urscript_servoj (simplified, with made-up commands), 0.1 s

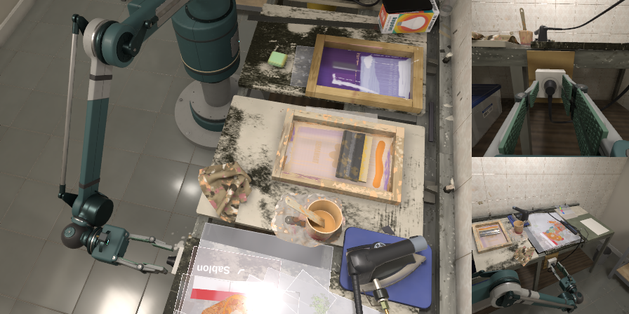R joints 98 77 135 89 98 90, 179 -1050 711, 100 0 -1, 0 -100 0, 56. Torso joints 17. Camera 539 -1234 1841, -17 45 -88, 97 25 -6
servoj([1.7161, 1.3360, 2.3600, 1.5604, 1.7176, 1.5719])
rq_move(167)
set_torso([0.017])

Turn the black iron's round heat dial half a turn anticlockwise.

servoj([1.7522, 1.3231, 2.3335, 1.5481, 1.7624, 1.5661])
rq_move(172)
